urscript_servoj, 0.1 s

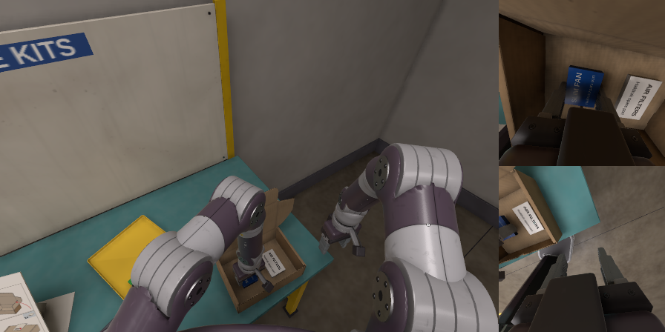R joints 11 20 39 98 1 25 -32, 401 -254 179, -1 1 -100, 34 -94 -2, 60. L joints -33 56 25 96 91 -4 -28, 361 13 19, 7 4 -100, 50 -87 0, 56. Torso joints 791. Base. Camera 25 0 891, 71 1 -70, 2 -100 0
servoj([0.1914, 0.3468, 0.6762, 1.7050, 0.0175, 0.4280, -0.5514]) # right
rq_move(92) # right
servoj([-0.5753, 0.9824, 0.4426, 1.6790, 1.5916, -0.0730, -0.4969]) # left
rq_move(104) # left
set_torso([0.791])
set_base([0.000, 0.000, 0.0000])

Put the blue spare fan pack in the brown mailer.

servoj([-0.5748, 0.9917, 0.4300, 1.6835, 1.5947, -0.0729, -0.5005]) # left
rq_move(55) # left
set_base([0.000, 0.000, 0.0002])
